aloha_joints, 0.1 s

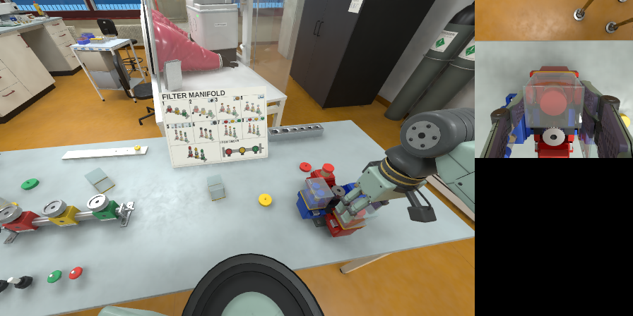R joints 107 102 -69 125 111 -99 2, 494 -244 150, 1 -1 -100, -34 94 -1, 64. Torso joints 618. Base. Head 11 46. Camera 233 17 549, 68 14 -72, 20 -98 0
[1.873, 1.782, -1.211, 2.184, 1.945, -1.729, 0.036, 0.54, 0.618, 0.000, 0.000, 0.000, 0.201, 0.801]

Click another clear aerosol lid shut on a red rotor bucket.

[1.871, 1.782, -1.208, 2.182, 1.951, -1.736, 0.035, 0.46, 0.617, 0.000, 0.000, 0.000, 0.200, 0.801]
